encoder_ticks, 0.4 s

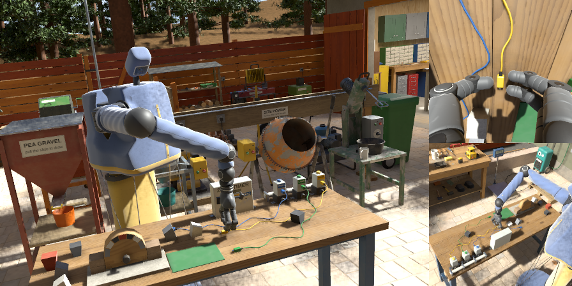R joints 98 23 -122 103 -65 3 -159, 706 -96 30, -5 -6 -100, 84 -54 -1, 25, tips 0 -24 159, 15 23 160, -15 23 160. Torso joints 796. Base. Camera 1750 -1281 852, -65 72 -25, 75 65 -9
3166,2310,664,3223,1310,2079,236,25,0,-24,159,15,23,160,-15,23,160,796,0,0,2048

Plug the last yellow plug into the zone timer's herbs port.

3150,2310,656,3214,1321,2066,223,19,0,-21,158,15,19,160,-15,19,160,796,0,0,2048
